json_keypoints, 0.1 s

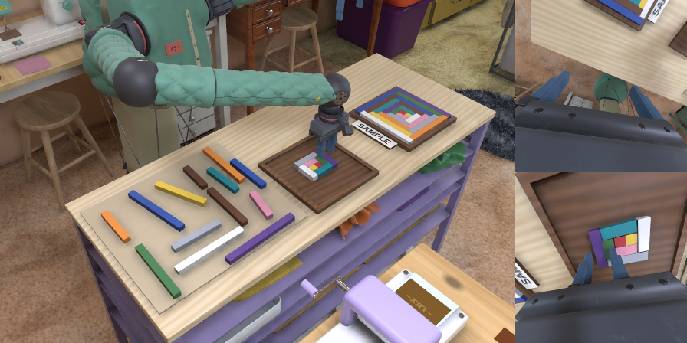R 823 -78 49, -1 0 -100, -19 -98 0, 30. L 630 304 291, 0 0 -100, 0 -100 0, 110. Camera 1384 -1063 983, -47 57 -67, 77 64 0
{"right": {"points": [823.8, -78.1, 169.4, 827.9, -53.7, 49.4, 818.5, -102.8, 49.5]}, "left": {"points": [629.9, 303.8, 410.6, 630.0, 238.5, 290.8, 629.8, 368.5, 290.5]}}

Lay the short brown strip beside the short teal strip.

{"right": {"points": [805.9, -100.8, 198.4, 809.8, -76.3, 78.3, 800.4, -125.4, 78.4]}, "left": {"points": [629.6, 303.7, 410.8, 629.7, 238.5, 290.9, 629.6, 368.5, 290.6]}}
